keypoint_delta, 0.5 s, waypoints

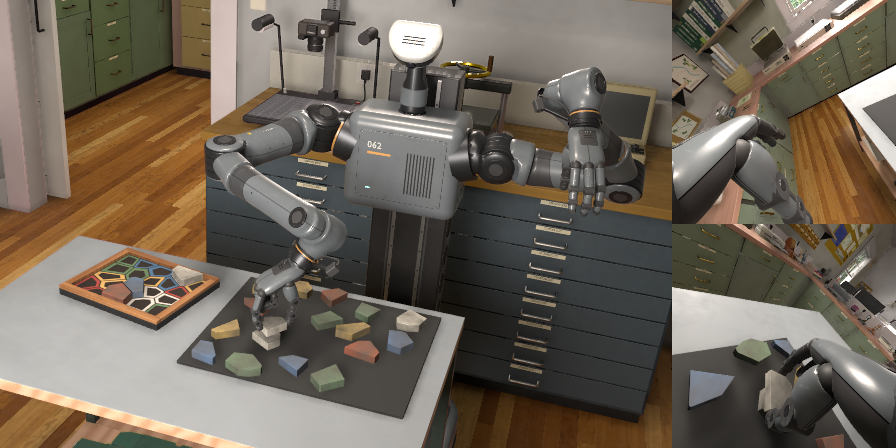R -76 918 1467, -1 100 -1, -97 -2 -26, 31, tips 17 13 124, 26 76 125, 6 45 64, -14 42 57. L 508 607 1493, 0 100 0, 1 0 100, 96, tips 17 13 122, 29 -106 123, 6 -107 125, -18 -107 121. Base. Camera 990, 3 42 91, 100 -6 0

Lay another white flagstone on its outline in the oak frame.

R412500553485500479517501532t501508499i499491499m500500500r500500500 L500500500 B500500500
